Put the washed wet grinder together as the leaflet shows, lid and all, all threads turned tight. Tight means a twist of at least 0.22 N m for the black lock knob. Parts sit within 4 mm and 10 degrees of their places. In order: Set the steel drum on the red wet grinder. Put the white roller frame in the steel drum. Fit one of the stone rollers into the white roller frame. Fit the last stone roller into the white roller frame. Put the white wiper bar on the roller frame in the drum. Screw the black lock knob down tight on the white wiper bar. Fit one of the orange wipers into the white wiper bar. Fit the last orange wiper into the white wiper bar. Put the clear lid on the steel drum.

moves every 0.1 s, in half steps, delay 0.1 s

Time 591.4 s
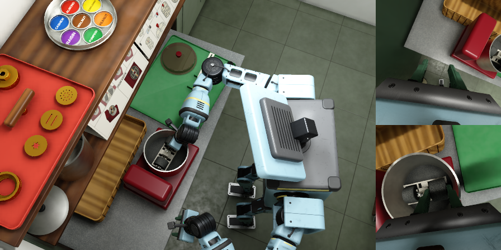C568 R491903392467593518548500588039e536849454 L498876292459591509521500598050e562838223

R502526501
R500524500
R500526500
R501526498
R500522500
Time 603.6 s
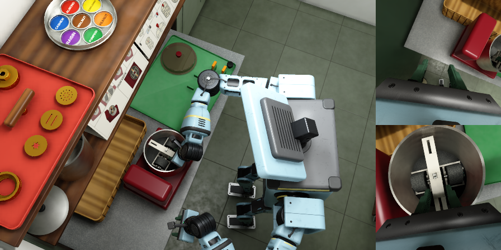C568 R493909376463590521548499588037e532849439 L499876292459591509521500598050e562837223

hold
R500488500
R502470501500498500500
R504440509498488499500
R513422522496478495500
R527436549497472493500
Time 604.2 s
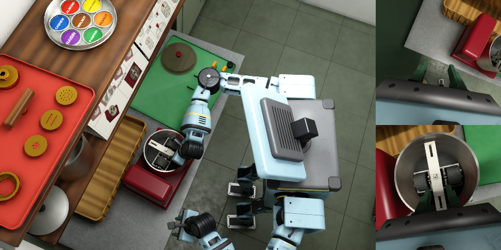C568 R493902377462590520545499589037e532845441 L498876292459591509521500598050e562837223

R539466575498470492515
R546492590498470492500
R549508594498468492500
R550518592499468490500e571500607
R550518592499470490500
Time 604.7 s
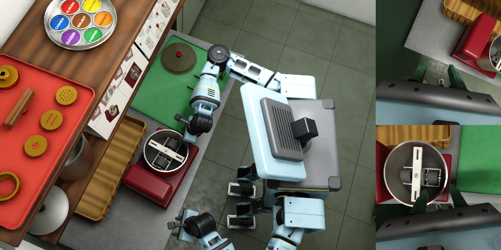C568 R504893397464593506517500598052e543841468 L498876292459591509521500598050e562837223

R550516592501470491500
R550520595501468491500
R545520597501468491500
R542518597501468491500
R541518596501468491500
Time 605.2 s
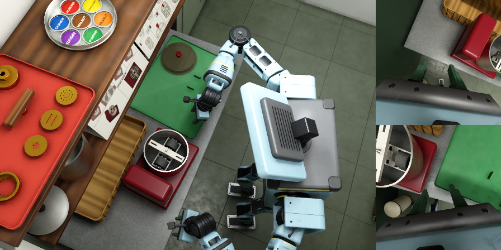C568 R518898422471596497488500599052e569842493 L499876292459591509521500598050e562837223

R542518597502468492500
R548518596502470492500
R554516593502470492500
R560514591504468493500
R561516590504468493500
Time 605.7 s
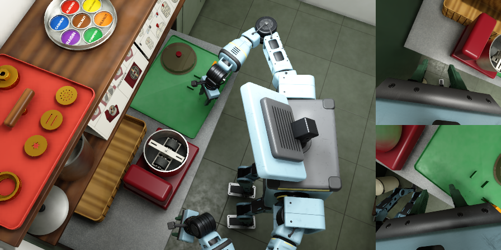C568 R531903449480598491460500591052e599841504 L498876292459591509521500598050e562837223

R557516592504468493500
R551516593504468493500
R549516597504468493500e575498496
R549516597506468494500
R549518597506468494500
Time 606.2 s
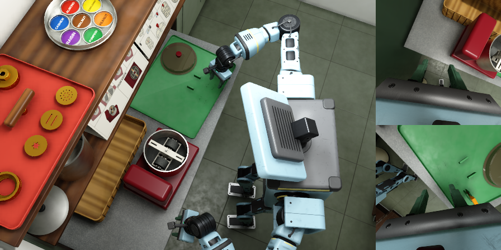C568 R546907474489599490434500575052e624839504 L499876292459591509521500598050e562837223

R550518595506468494500
R549520597506468494500
R548524596508468495500e533498492
R547536593507468497500e520502493
R543550584507468497500e511502497
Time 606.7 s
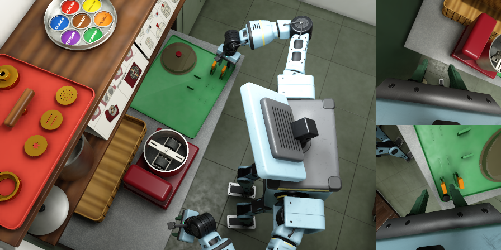C568 R560913501496600493415500553052e636838502 L499876292459591509521500598050e562837223

R538566574508468498500
R530576562508468498500
R523572544507474497500
R513554529505482499500
R505528512503490499500
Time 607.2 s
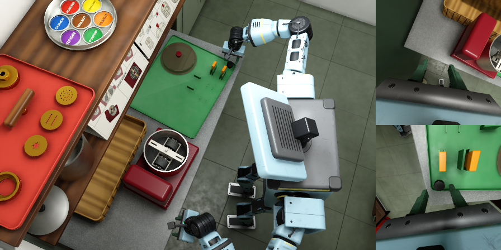C568 R569931519500600498404500527052e634838502 L499876292459591509521500598050e562837223

hold
R500500500
hold
R500500500
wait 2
R499520502500504500500
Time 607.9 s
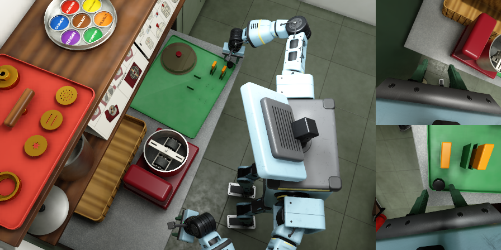C568 R570934521500600500403500523052e633838503 L499876292459591509521500598050e562837223

R501540503502506501500
R501544503
R499538502
R500528500
R500520500
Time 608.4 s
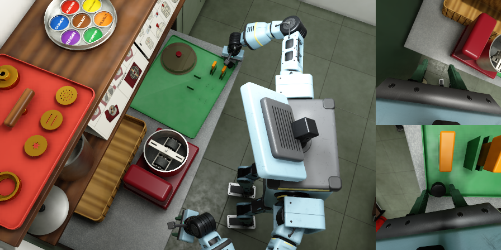C568 R570944521500600500403500525052e628840504 L499876292459591509521500598050e562837223

hold
R500504500
hold
R500500500500500500460
R500500500500500500460
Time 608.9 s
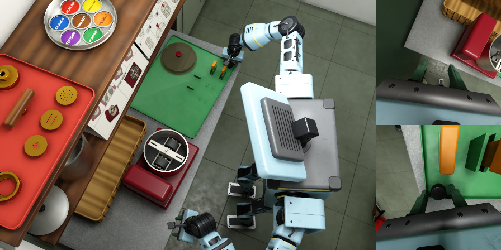C568 R570946521500600500403500525051e626840504 L499876292459591509521500598050e562837223

R500500500500500500460
R500500500500500500490
R500500500500500500490
R500500500500500500490
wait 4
R498484499
R499462497498498499500e526498495
R499432495498486499500e543494491 Le500496500
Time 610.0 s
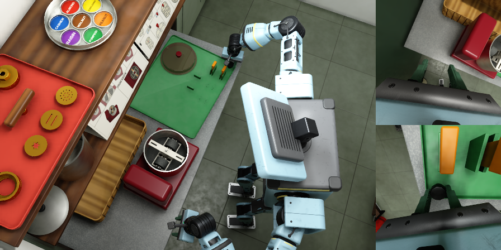C568 R570944521500600500403500525036e626840504 L498876292459591509521500598050e562837223

R493408489500474500500e548490489
R483394478499466502500e543488491
R481404465499464497500e525490494
R468412453500464500500e507494497
R460426439498464499500e495500501
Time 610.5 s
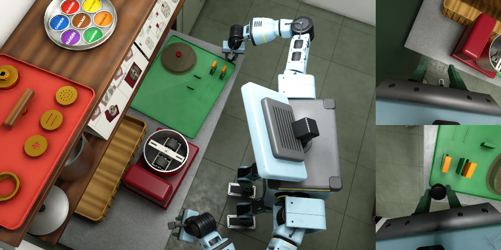C568 R567920517499600500400499502036e637837501 L499875292458590509521500598050e563836223

R453434426498464499500e478504506
R450442419500464500500e464502509
R448456415500462500500e449504512
R443456415500464500500e442506512
R444458413498464499500
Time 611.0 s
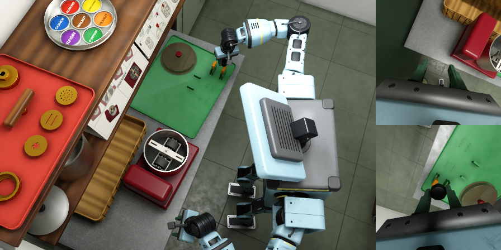C568 R555903497500600501405500467036e631838503 L499876292459591509521500598050e562837223

R447460413498464499500
R446454414499464502500
R448458415500464500500
R446460414498464499500
R444462413498464499500
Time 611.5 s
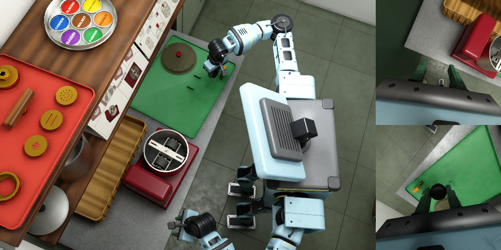C568 R540891473500600500422500437036e610839505 L499876292459591509521500598050e562837223

R444466413500464500500e398490479
R444470411500464500500e397486474
R443476408500464500500e398488467
R443488408500464500500e397494458
R439486408499464502500
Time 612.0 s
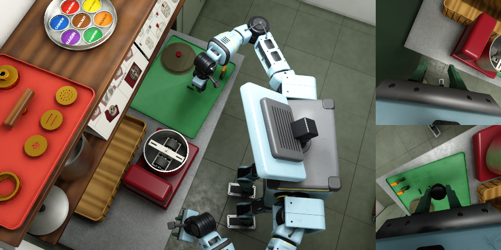C568 R525883449501600500448501415036e582837499 L499876292459591509521500598050e562837223

R441496407500464500500
R443506408500464500500
R443510408499464502500
R443518408499464502500
R445522409499464502500
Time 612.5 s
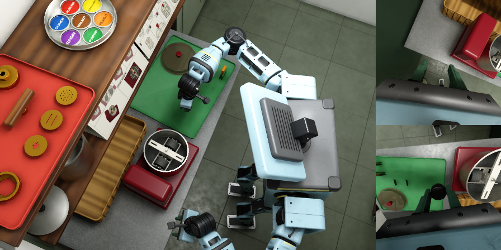C568 R508882424500600500480500402036e556837483 L498876292459591509521500598050e562837223

R444526411500464500500e436504420
R444528411500464500500e442504417
R444528411499464502500
R444528411499464502500
R445528412499464502500
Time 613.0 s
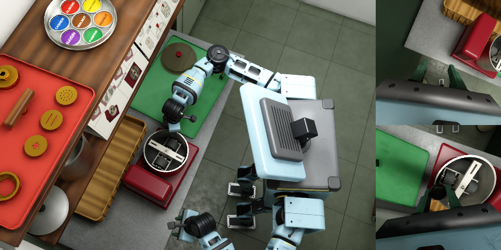C568 R492889399501600500515500401036e538839460 L498876292459591509521500598050e562837223

R446526414499464502500
R454522428499470502500
R467516450500480500500
R482510475500490500500
hold
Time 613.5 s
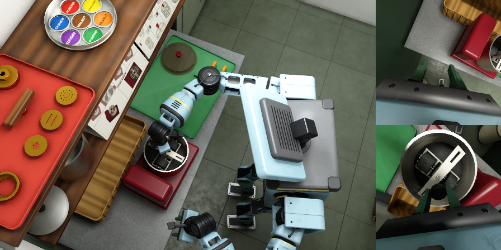C568 R480896378501600500542500409036e530842436 L498876292459591509521500598050e562837223

hold
hold
hold
hold
R516500507
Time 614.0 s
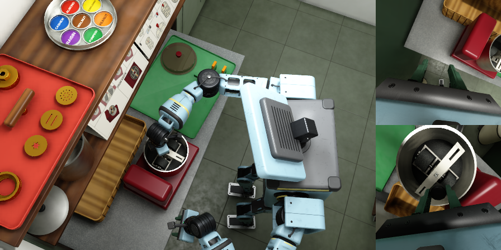C568 R479896377500600500544500410036e530842435 L498876292459591509521500598050e562837223

R531502514
R531506514
R522508511
R510510506
R502512501
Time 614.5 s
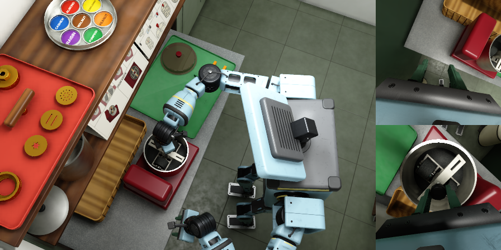C568 R485897380500600500543500410036e531843441 L499876292459591509521500598050e562837223

R500514500
R500512500
R500508500
hold
hold
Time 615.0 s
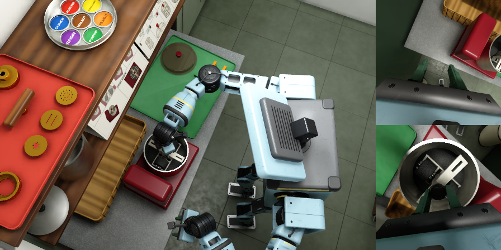C568 R485900380500600500543500410036e532844442 L499876292459591509521500598050e562837223

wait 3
R500508500
R500514500500506500500
R500514500500532500500
R500508500500562500500
R501506498499576502500
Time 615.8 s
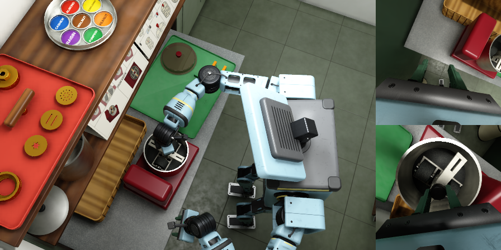C568 R485902380500600500528500404036e532845441 L499876292459591509521500598050e562837223

R501506498502580501500
R501504498500580500500
R499504497500578500500
R499504497500578500500
R499504497502578501500
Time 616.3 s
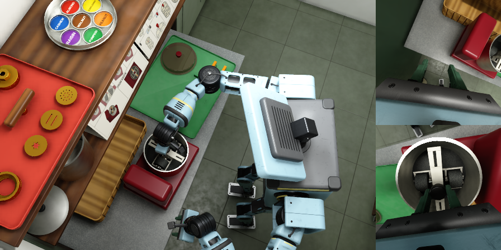C568 R485902381500600500456500410036e532846441 L499876292459591509521500598050e562837223

R499504497502578501500
R499504497499580502500
R500504496499580502500
R500504496500578500500
R500504496499578502500
